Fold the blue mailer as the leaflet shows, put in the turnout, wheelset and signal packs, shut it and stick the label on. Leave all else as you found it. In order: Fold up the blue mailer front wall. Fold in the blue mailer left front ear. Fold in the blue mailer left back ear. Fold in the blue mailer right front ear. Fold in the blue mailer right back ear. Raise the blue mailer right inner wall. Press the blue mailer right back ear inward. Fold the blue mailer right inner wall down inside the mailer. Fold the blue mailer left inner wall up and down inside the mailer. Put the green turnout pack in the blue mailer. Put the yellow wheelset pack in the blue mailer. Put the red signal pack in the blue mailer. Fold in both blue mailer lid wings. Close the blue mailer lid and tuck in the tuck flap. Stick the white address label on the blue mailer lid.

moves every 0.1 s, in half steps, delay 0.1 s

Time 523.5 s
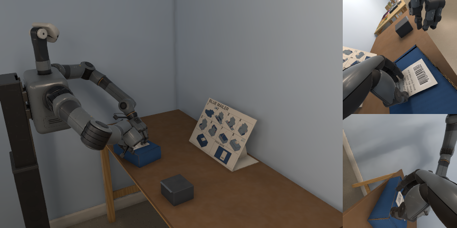C522 R438708637521582553426478564042t517518623i526576625m506576625r487540567e427632522 L449718678505600503428501570034t517478623i526428624m506427625r487460567e369627740

R462560559 Lt503497500
R461564568 Li500499500
R467562576
R480556573
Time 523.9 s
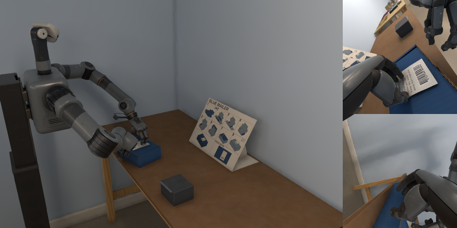C522 R430720649520581554422480559042t517518623i526576625m506576625r487540567e431646530 L449718678505600503428501570034t517478623i526428624m506427625r487460567e369627740

R504534555 Li500499501
R523514533 Lt502498500
R527504522 L493516498501498502500
R529500521t497498500 L495516496501496502500
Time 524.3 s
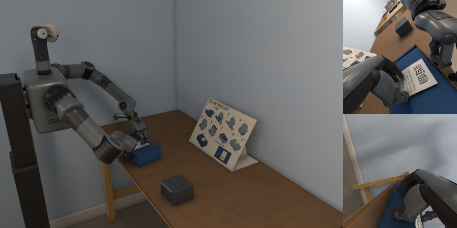C522 R429728661520582554422480559041t519519623i526576625m506576625r487540567e432657541 L449718678505600503428501570034t517478623i526428624m506427625r487460567e369627740

R535500526 L496518495501496504500i500498501
R536500528t494496501 L498518497501496504500
R537500529t492494501 L496516498501496504500
R537500529t491494501 L496516495501496504500
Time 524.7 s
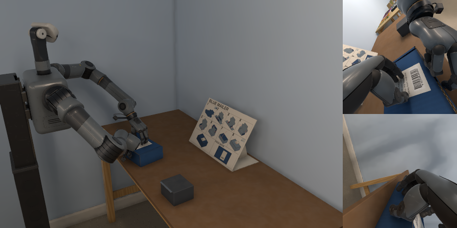C522 R433728664520582554422480560039t522521623i526576625m506577625r487540567e434658544 L449718677505600504426501567035t516479624i526427625m506427625r487460567e370626740

R536500528t490493500 L498516497500496503500i500499500
R533500527t490494500 L498514497500496503500
R533500527t490495500 L498514497501496504500
R532498526t490496500 L498514497501496502500
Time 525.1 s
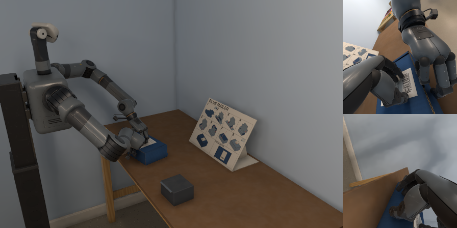C522 R438728668520582553423480560042t520517624i526576625m506576625r487540567e436659549 L449718677504600503423501564036t516480624i526427625m506427625r487460567e372625739

R522498519 Lt504495500
Rt491499499 Li500501500
R508496507t493501499 L495512496500500503500t505494500
Rm500501501
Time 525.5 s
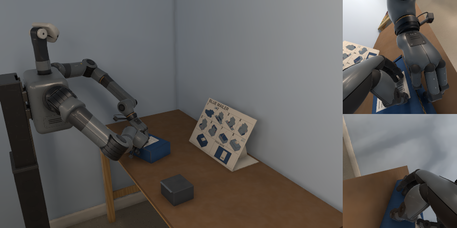C522 R441729671520582554423480560046t516514624i526576625m506575624r487540567e437659552 L449718677504600504422501563037t515480624i526427625m506427625r487460567e373623739

R507494502t495501499i500499500m500501500 L496508498t506497500i500498500m500497500
R497490487501502502500t497501499i500501500m500502500 L497490500500498503500t506503500i501492500m500493500
R491484469502506506500t500500499i500503500m500503500 L496466505498496501500t506504500i501491500m500493500
R499476456503512513500t504499500i500504500m500504500 L491440524499494498500t500506500i501494500
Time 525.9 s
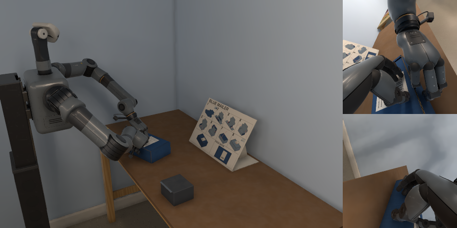C522 R441727669520582554424479561045t513515623i526576625m506577624r487540567e437659550 L449717677503600504422500562042t520481624i526422625m506423625r487460567e373622739

R513466455502522519500 L477430543500494500500t496505500i500499500
R518462458501526522500 L469432554500492500500
R521464461501526522500 L465442562500490500500i500502500
R524466462500526520500e492462460 L465448567500490500500i500501500
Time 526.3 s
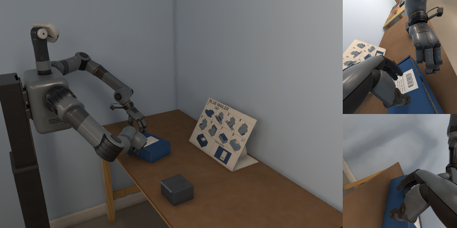C522 R443720660517584552438468572050t517514623i527580625m506580625r487540567e434654540 L444703687503600504418500558050t518486624i527419625m506420625r487460567e363614744

R528466461500526520500 L469456562501490502500
R535466463499528518500 L480476536
R539470465497528520500 L493492510
R543470467498530517500
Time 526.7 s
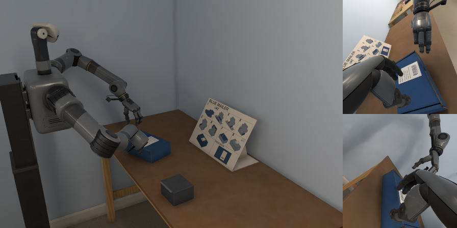C522 R450713652515586548459461583050t517514623i527580625m506580624r487540567e432645532 L438695697503600505415500553050t517487624i527420625m506420625r487460567e349608748

R544470469498530517500
R543468467498530517500
R543468467495530516500e505442486
R541470468495528516500
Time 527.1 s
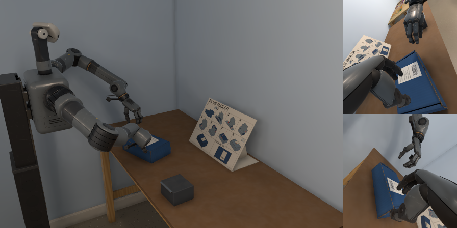C522 R460706644513589543484459590050t517514623i527580625m506580624r487540567e432636527 L439695697503600505415500553050t517487624i527420625m506420625r487460567e349608748

R538470471498526514500
R524484482499516508500
R508496494500506503500
hold
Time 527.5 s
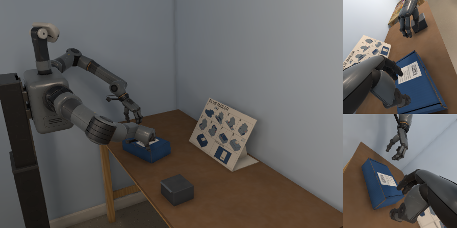C522 R466702639511591539501460592050t517514623i527580625m506580624r487540567e431628524 L439695697503600505415500553050t517487624i527420625m506420625r487460567e350608748

hold
hold
hold
hold
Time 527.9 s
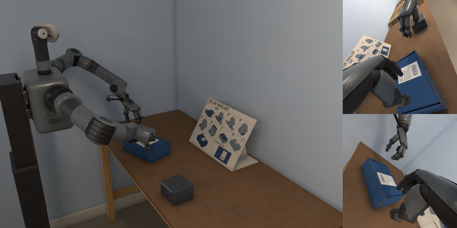C522 R466702639512591539501460592050t517514623i527580625m506580624r487540567e431628524 L439695697503600505415500553050t517487624i527420625m506420625r487460567e350608748

hold
hold
hold
hold
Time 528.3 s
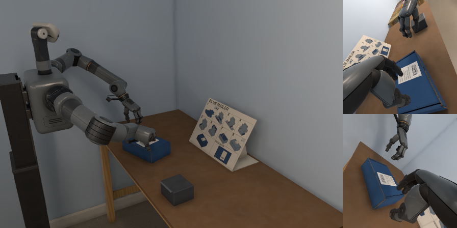C522 R466702639512591539501460592050t517514623i527580625m506580624r487540567e431628524 L439695697503600505415500553050t517487624i527420625m506420625r487460567e350608748

done
